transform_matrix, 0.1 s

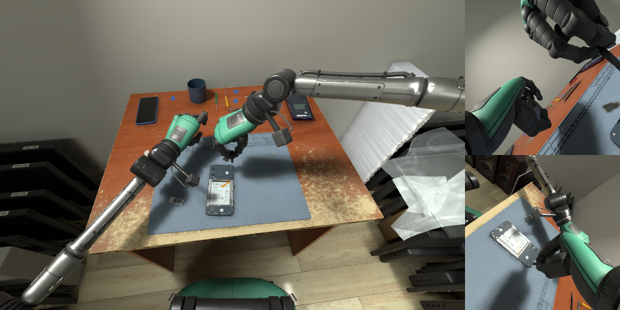R 460 2 848, 9 -5 -99, -11 99 -6, 0, tips 13 38 125, 21 48 122, 4 54 123, -9 33 67, -19 34 62. L 582 94 824, 73 -26 -63, -52 38 -76, 10, tips 17 -29 107, 18 -65 108, 6 -43 74, -10 -40 66, -21 -40 60. Base. Head 0 44. Camera 148 0 1258, 60 0 -80, 0 -100 0
right matrix: -0.990 -0.111 0.087 0.460 -0.116 0.992 -0.054 0.002 -0.080 -0.064 -0.995 0.848; gripper: 0.000; thumb: 0.013 0.038 0.125; index: 0.021 0.048 0.122; middle: 0.004 0.054 0.123; ring: -0.009 0.033 0.067; little: -0.019 0.034 0.062
left matrix: -0.440 -0.524 0.730 0.582 -0.887 0.383 -0.259 0.094 -0.144 -0.761 -0.633 0.824; gripper: 0.010; thumb: 0.017 -0.029 0.107; index: 0.018 -0.065 0.108; middle: 0.006 -0.043 0.074; ring: -0.010 -0.040 0.066; little: -0.021 -0.040 0.060
base: 0.000 0.000 0.000
head: 0.003 0.766

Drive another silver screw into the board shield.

right matrix: -0.997 -0.006 0.080 0.460 -0.011 0.998 -0.063 0.002 -0.080 -0.064 -0.995 0.847; thumb: 0.011 0.046 0.122; index: 0.020 0.047 0.122; middle: 0.005 0.049 0.120; little: -0.018 0.034 0.063
left thumb: 0.017 -0.028 0.107; ring: -0.010 -0.040 0.065
head: 0.004 0.766
